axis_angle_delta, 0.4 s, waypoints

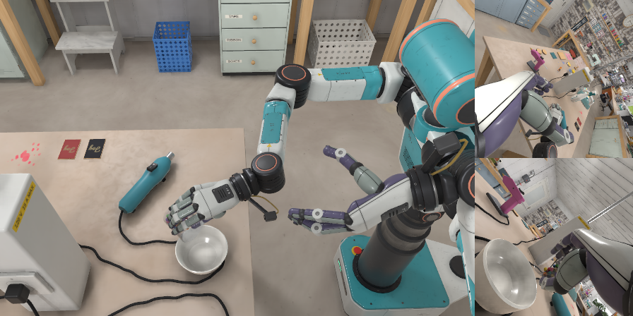R 699 210 957, 70 11 -70, 56 53 64, 52, tips 16 12 123, 21 79 123, 4 79 123, -13 76 120, -28 74 108. L 470 300 1223, 75 -64 -17, -54 -74 40, 93, tips 15 10 122, 21 -103 119, 4 -105 123, -13 -106 119, -28 -101 98. Camera 597 637 1673, -2 -66 -75, -100 3 0

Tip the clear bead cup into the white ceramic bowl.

right position: -0.2 0.2 0.0; rotation: -0.70 -0.71 -0.01 6.9; gripper: 3.7; thumb: 0.1 2.3 -0.5; index: 0.1 -1.3 -0.1; middle: 0.0 -0.9 -0.2; ring: 0.0 -0.4 -0.1; little: 0.0 0.0 0.0
left position: 0.0 0.0 0.0
